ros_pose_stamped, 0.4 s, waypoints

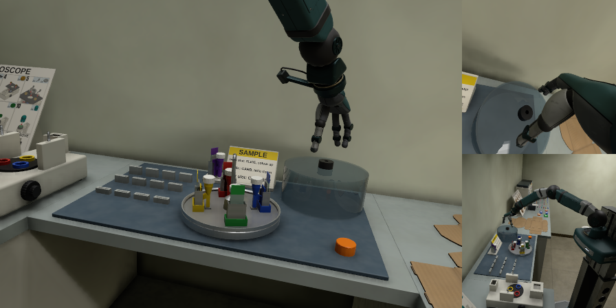R 530 -583 151, 0 0 -100, 61 -79 0, 96, tips 15 -12 123, 21 102 125, 4 106 125. Base. Camera -186 -270 313, 96 -12 -26, -10 -99 7
pose: {position: {x: 0.5303, y: -0.5831, z: 0.1515}, orientation: {x: -0.946, y: -0.323, z: 0.000, w: 0.001}}
gripper: {position: 0.0960}
thumb: {thumb_x: 0.0147, thumb_y: -0.0116, thumb_z: 0.1232}
index: {index_x: 0.0209, index_y: 0.1017, index_z: 0.1255}
middle: {middle_x: 0.0040, middle_y: 0.1057, middle_z: 0.1254}
base: {forward: 0.0000, left: 0.0000, turn_left: 0.000}

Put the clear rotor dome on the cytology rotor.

pose: {position: {x: 0.5303, y: -0.5831, z: 0.1315}, orientation: {x: -0.946, y: -0.323, z: 0.000, w: 0.003}}
gripper: {position: 0.0759}
thumb: {thumb_x: 0.0147, thumb_y: 0.0043, thumb_z: 0.1241}
index: {index_x: 0.0209, index_y: 0.0927, index_z: 0.1255}
middle: {middle_x: 0.0041, middle_y: 0.0943, middle_z: 0.1255}
base: {forward: -0.0001, left: 0.0000, turn_left: 0.000}
